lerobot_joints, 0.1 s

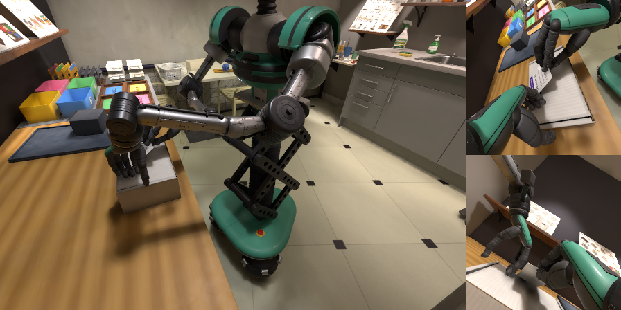R joints 44 16 -80 101 -55 -80 90, 517 64 960, 86 2 -51, 51 -2 86, 0, tips 16 40 124, 22 50 126, 4 51 125, -12 45 120, -28 49 110. L joints 62 26 -42 67 74 -88 -58, 577 152 920, -1 13 -99, -13 98 13, 57, tips 15 -10 124, 21 -82 126, 4 -82 125, -12 -84 121, -27 -86 109. Torso joints 278. Base. Camera 630 656 1291, -47 -68 -57, -82 57 0
{"right_j1.pos": 43.9, "right_j2.pos": 15.8, "right_j3.pos": -80.2, "right_j4.pos": 101.5, "right_j5.pos": -54.8, "right_j6.pos": -79.6, "right_j7.pos": 90.0, "right_grip.pos": 0, "right_thumb_x.pos": 15.6, "right_thumb_y.pos": 40.2, "right_thumb_z.pos": 124.3, "right_index_x.pos": 21.5, "right_index_y.pos": 50.3, "right_index_z.pos": 125.7, "right_middle_x.pos": 3.6, "right_middle_y.pos": 51.3, "right_middle_z.pos": 125.4, "right_ring_x.pos": -12.0, "right_ring_y.pos": 44.9, "right_ring_z.pos": 120.5, "right_little_x.pos": -27.6, "right_little_y.pos": 49.1, "right_little_z.pos": 109.5, "left_j1.pos": 61.8, "left_j2.pos": 26.4, "left_j3.pos": -41.5, "left_j4.pos": 66.8, "left_j5.pos": 74.4, "left_j6.pos": -87.8, "left_j7.pos": -57.6, "left_grip.pos": 59, "left_thumb_x.pos": 14.5, "left_thumb_y.pos": -10.5, "left_thumb_z.pos": 124.4, "left_index_x.pos": 20.7, "left_index_y.pos": -82.3, "left_index_z.pos": 125.6, "left_middle_x.pos": 4.0, "left_middle_y.pos": -81.9, "left_middle_z.pos": 125.4, "left_ring_x.pos": -12.3, "left_ring_y.pos": -83.9, "left_ring_z.pos": 121.4, "left_little_x.pos": -27.3, "left_little_y.pos": -85.9, "left_little_z.pos": 109.3, "t1.pos": 278.4, "forward.pos": 0.0, "left.pos": 0.0, "turn_left.pos": 0.0}

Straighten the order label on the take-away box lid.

{"right_j1.pos": 43.9, "right_j2.pos": 15.7, "right_j3.pos": -80.2, "right_j4.pos": 101.4, "right_j5.pos": -54.8, "right_j6.pos": -79.5, "right_j7.pos": 90.1, "right_grip.pos": 0, "right_thumb_x.pos": 18.1, "right_thumb_y.pos": 57.6, "right_thumb_z.pos": 117.7, "right_index_x.pos": 20.1, "right_index_y.pos": 40.7, "right_index_z.pos": 121.6, "right_middle_x.pos": 4.2, "right_middle_y.pos": 47.4, "right_middle_z.pos": 123.1, "right_ring_x.pos": -11.9, "right_ring_y.pos": 45.1, "right_ring_z.pos": 120.3, "right_little_x.pos": -27.7, "right_little_y.pos": 49.0, "right_little_z.pos": 109.5, "left_j1.pos": 61.9, "left_j2.pos": 26.2, "left_j3.pos": -41.9, "left_j4.pos": 66.3, "left_j5.pos": 74.0, "left_j6.pos": -87.7, "left_j7.pos": -57.6, "left_grip.pos": 62, "left_thumb_x.pos": 14.6, "left_thumb_y.pos": -10.4, "left_thumb_z.pos": 124.4, "left_index_x.pos": 20.7, "left_index_y.pos": -84.3, "left_index_z.pos": 125.6, "left_middle_x.pos": 4.0, "left_middle_y.pos": -85.9, "left_middle_z.pos": 125.4, "left_ring_x.pos": -12.2, "left_ring_y.pos": -84.0, "left_ring_z.pos": 121.4, "left_little_x.pos": -27.8, "left_little_y.pos": -86.1, "left_little_z.pos": 109.6, "t1.pos": 278.2, "forward.pos": 0.0, "left.pos": 0.0, "turn_left.pos": 0.0}
